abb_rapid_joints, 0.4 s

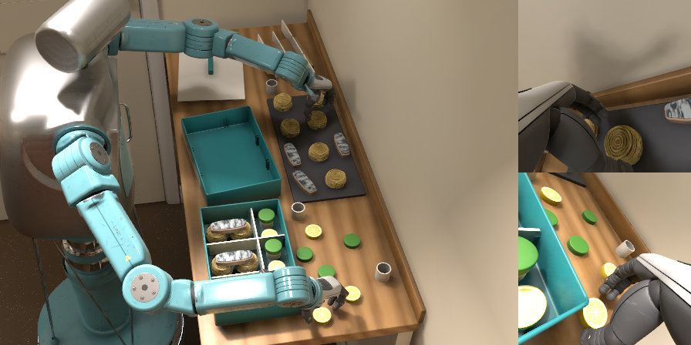R joints 45 60 -23 71 83 -67 -37, 551 -483 28, 0 0 -100, 88 47 0, 53, tips 15 13 124, 21 81 125, 4 80 125. L joints 85 11 -74 58 35 -89 82, 677 142 65, 0 0 -100, -79 -61 0, 67, tips 15 -6 125, 21 -88 125, 4 -88 125. Torso joints 276. Base. Camera 273 -1357 1386, 11 69 -71, 99 -15 0
T_ROB_R: MoveAbsJ [44.9,59.6,-22.5,71.2,82.6,-66.8,-36.7], vmax, fine, tool0;
T_ROB_R: g_MoveTo 52.6;
T_ROB_R: Set_thumb [14.7,13.0,123.9];
T_ROB_R: Set_index [21.1,80.8,125.3];
T_ROB_R: Set_middle [4.2,80.5,124.8];
T_ROB_L: MoveAbsJ [85.2,10.6,-74.5,58.0,35.3,-88.6,82.0], vmax, fine, tool0;
T_ROB_L: g_MoveTo 66.9;
T_ROB_L: Set_thumb [15.2,-5.7,124.5];
T_ROB_L: Set_index [21.4,-87.5,125.1];
T_ROB_L: Set_middle [4.2,-87.6,125.0];
Set_torso [276.3];
Set_base [0.0,0.0,0.0];

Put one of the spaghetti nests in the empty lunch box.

T_ROB_R: MoveAbsJ [44.8,58.2,-22.7,68.6,83.5,-66.8,-41.1], vmax, fine, tool0;
T_ROB_R: g_MoveTo 53.0;
T_ROB_R: Set_thumb [14.6,12.7,123.9];
T_ROB_R: Set_middle [4.2,80.7,124.8];
T_ROB_L: MoveAbsJ [85.1,10.6,-74.5,58.3,35.2,-88.6,82.2], vmax, fine, tool0;
T_ROB_L: Set_thumb [15.4,-6.0,124.3];
T_ROB_L: Set_index [21.2,-87.8,124.9];
T_ROB_L: Set_middle [4.2,-87.3,125.2];
